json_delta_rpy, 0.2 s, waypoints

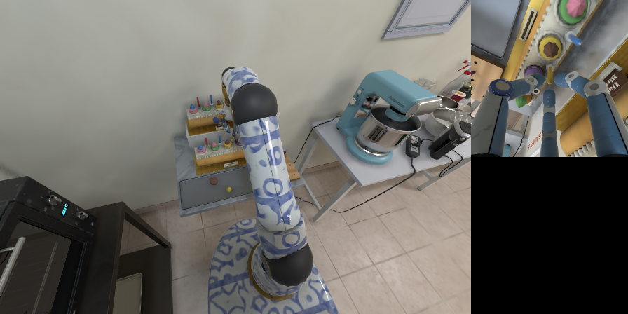R 608 -8 158, -1 0 -100, 100 1 -1, 17, tips 0 -17 147, 14 8 147, -15 8 146. Base. Head -14 51. Camera 14 132 724, 61 -16 -78, -25 -97 0

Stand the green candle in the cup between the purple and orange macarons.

{"arm": {"position": {"x": -9.4, "y": -13.0, "z": 25.7}, "thumb": {"thumb_x": 0.0, "thumb_y": 0.1, "thumb_z": -0.1}, "index": {"index_x": 0.0, "index_y": -0.4, "index_z": 0.0}, "middle": {"middle_x": 0.1, "middle_y": 0.8, "middle_z": 0.0}}, "head": {"pan": 0.2, "tilt": -0.1}}
